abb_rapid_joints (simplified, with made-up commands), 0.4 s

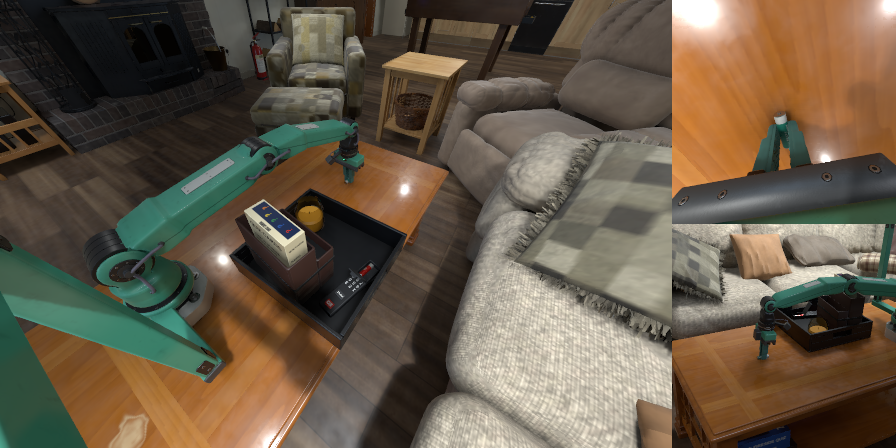R joints 7 74 29 72 -3, 686 -90 18, 9 -1 -100, 9 100 0, 13. Camera 44 -475 584, 54 38 -75, 57 -82 0
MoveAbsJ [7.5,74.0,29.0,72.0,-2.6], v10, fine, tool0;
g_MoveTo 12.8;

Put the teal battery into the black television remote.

MoveAbsJ [8.5,60.0,48.3,60.6,-3.7], v200, fine, tool0;
g_MoveTo 0.0;
